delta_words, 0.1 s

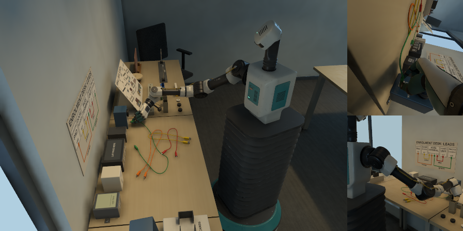R -281 1014 1384, -85 50 -17, 20 0 -98, 5, tips 15 33 124, 16 61 126, 7 45 65, -10 43 58, -22 41 53. Base. Camera 1048, -1 58 82, 100 1 0

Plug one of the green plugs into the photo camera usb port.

R left 3 up 1 close 5t501508498i501492498m500500500r500500500l500500500 B500500500
